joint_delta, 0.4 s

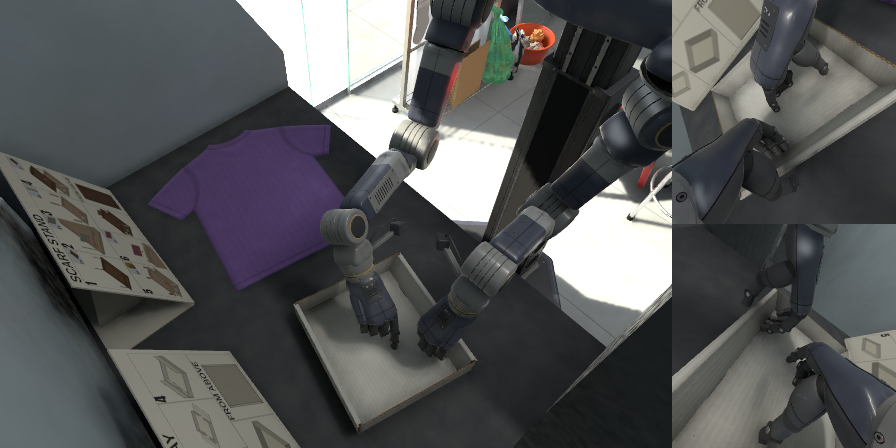R joints -19 37 0 60 32 -77 -61, 526 54 773, 1 1 -100, 21 98 1, 72, tips 15 -13 122, 16 103 124, 6 44 75, -10 40 66, -21 39 60. L joints -40 21 44 97 -10 -95 -19, 446 156 790, -33 8 -94, -92 21 34, 38, tips 15 -21 125, 21 -73 125, 4 -73 125, -12 -74 122, -27 -76 109. Torso joints 559. Base. Camera 841 357 1738, -34 -47 -82, -77 64 -4

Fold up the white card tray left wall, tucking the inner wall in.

R500497500487499507492485t499507501i500488502m500500500r500500499l500500500 L498497500500497499505492t500495500i500502500m500501500r500505500l500504500 B500500500
